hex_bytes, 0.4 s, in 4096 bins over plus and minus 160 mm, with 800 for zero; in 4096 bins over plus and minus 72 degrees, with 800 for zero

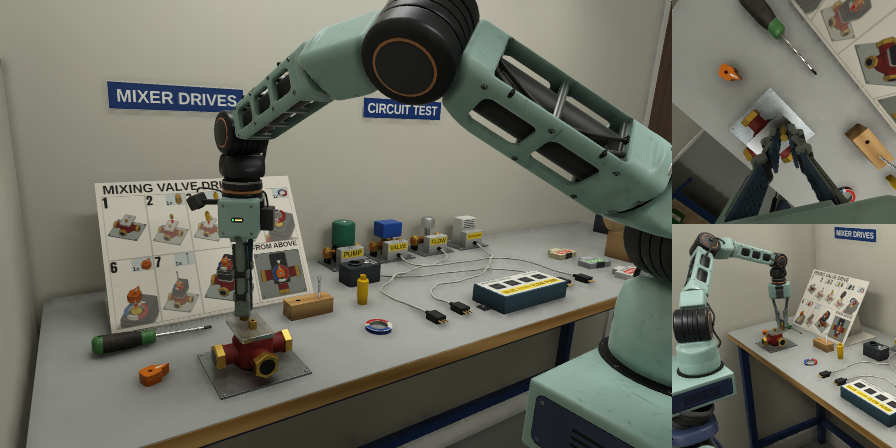R -147 303 702, -1 100 0, -3 0 100, 15. Base. Camera 401, 1 23 97, 100 -3 0

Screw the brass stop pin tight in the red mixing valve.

8048088007FE8037FDC93800800800
